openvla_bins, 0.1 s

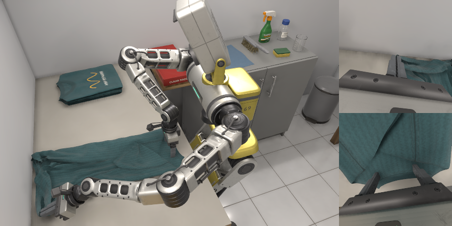R 1 156 1236, 0 74 67, -28 -65 71, 90. L -436 348 938, -85 48 20, -20 -67 72, 2. Base. Camera 1748, -1 -73 -68

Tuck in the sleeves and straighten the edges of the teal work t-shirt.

131 127 129 128 128 128 209 129 129 130 128 128 128 8 128 128 128
